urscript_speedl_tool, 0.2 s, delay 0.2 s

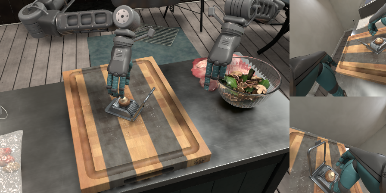R -68 587 710, 0 100 0, -26 0 -97, 53, tips 15 13 125, 21 81 126, 4 81 126, -12 82 122. L 211 520 680, 0 100 0, 48 0 88, 66, tips 15 9 124, 16 -102 125, 6 -44 74, -10 -40 66. Base. Camera 723, 0 66 75, 100 0 0

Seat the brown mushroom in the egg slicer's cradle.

speedl(in_tool([-0.082, -0.108, -0.159, 0.00, 0.00, 0.00]), a=5) # right
rq_move(112) # right
set_thumb([0.000, 0.000, 0.000]) # right
set_index([0.000, 0.000, 0.000]) # right
set_middle([0.000, 0.000, 0.000]) # right
set_ring([0.000, 0.000, 0.000]) # right
speedl(in_tool([0.000, 0.000, 0.000, 0.00, 0.00, 0.00]), a=5) # left
rq_move(80) # left
set_thumb([0.000, 0.000, 0.000]) # left
set_index([0.000, 0.000, 0.000]) # left
set_middle([0.000, 0.000, 0.000]) # left
set_ring([0.000, 0.000, 0.000]) # left
set_base([0.000, 0.000, 0.00])
